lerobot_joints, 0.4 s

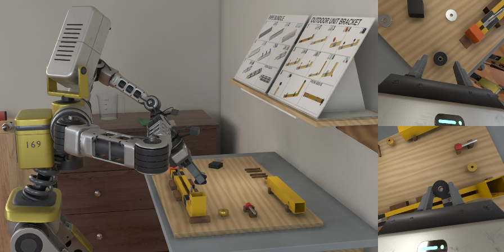R joints 85 49 -85 132 -129 93 88, 440 -164 904, 60 -7 -80, -12 -99 0, 37. L joints -26 117 7 116 -54 34 -39, 420 286 873, 30 -42 -86, -81 -59 0, 64. Torso joints 319. Base. Camera 109 -1802 1431, 18 96 -21, 98 -18 -1
{"right_j1.pos": 84.8, "right_j2.pos": 48.6, "right_j3.pos": -84.7, "right_j4.pos": 131.8, "right_j5.pos": -128.8, "right_j6.pos": 92.5, "right_j7.pos": 88.2, "right_grip.pos": 34, "left_j1.pos": -25.9, "left_j2.pos": 117.3, "left_j3.pos": 6.7, "left_j4.pos": 116.4, "left_j5.pos": -53.7, "left_j6.pos": 33.7, "left_j7.pos": -38.9, "left_grip.pos": 58, "t1.pos": 318.7, "forward.pos": 0.0, "left.pos": 0.0, "turn_left.pos": 0.0}

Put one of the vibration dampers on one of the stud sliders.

{"right_j1.pos": 84.8, "right_j2.pos": 49.0, "right_j3.pos": -84.5, "right_j4.pos": 132.1, "right_j5.pos": -128.1, "right_j6.pos": 93.4, "right_j7.pos": 88.7, "right_grip.pos": 25, "left_j1.pos": -26.0, "left_j2.pos": 117.4, "left_j3.pos": 6.8, "left_j4.pos": 116.4, "left_j5.pos": -53.7, "left_j6.pos": 33.7, "left_j7.pos": -39.0, "left_grip.pos": 58, "t1.pos": 318.7, "forward.pos": 0.0, "left.pos": 0.0, "turn_left.pos": 0.0}
